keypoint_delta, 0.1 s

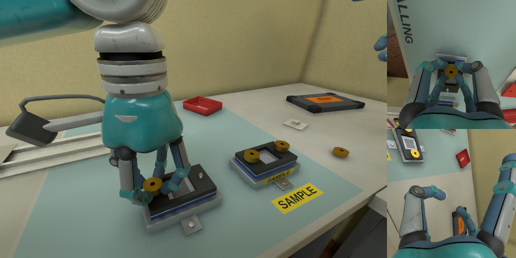R 301 23 301, -56 64 53, 50 -24 83, 31, tips 0 -23 112, 96 0 108, 0 22 111, -95 0 110. L -55 171 162, 0 100 -1, -98 0 22, 21, tips 0 17 123, 18 0 122, 0 -17 122, -17 0 122. Base. Head -6 29. Camera 220, 0 48 88, 100 0 0

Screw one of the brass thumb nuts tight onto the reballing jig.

R500500500498501496503499504t500500500i500500500m500501500r498500498 L501498500515501498485501505t500492496i490501496m500509496r506501498 B500500500
